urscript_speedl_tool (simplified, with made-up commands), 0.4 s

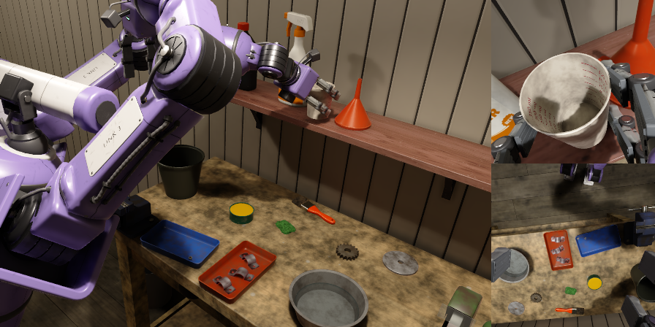R -178 295 856, 0 100 0, -52 0 86, 128. L 232 430 1196, 62 57 54, 63 6 -78, 71. Camera 881, 2 48 88, 100 -4 0

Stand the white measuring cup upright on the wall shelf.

right: speedl(in_tool([0.000, 0.000, 0.000, 0.00, 0.00, 0.00]), a=5)
right: rq_move(0)
left: speedl(in_tool([-0.010, 0.000, 0.007, 0.00, 0.00, 0.00]), a=5)
left: rq_move(123)
